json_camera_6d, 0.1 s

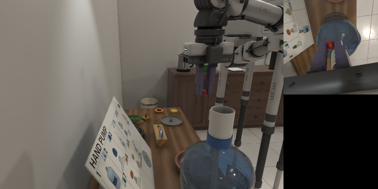R 165 -13 490, 2 95 32, 99 -6 12, 15. Base. Camera 504, -2 -95 -31
{"arm": {"position": [0.165, -0.013, 0.490], "rotation": [-0.135, -0.316, 0.939, 0.991, -0.062, 0.122], "gripper": 0.015}, "base": [0.000, 0.000, 0.000]}

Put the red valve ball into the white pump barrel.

{"arm": {"position": [0.176, -0.008, 0.440], "rotation": [-0.178, -0.313, 0.933, 0.984, -0.075, 0.163], "gripper": 0.012}, "base": [0.000, 0.000, 0.000]}
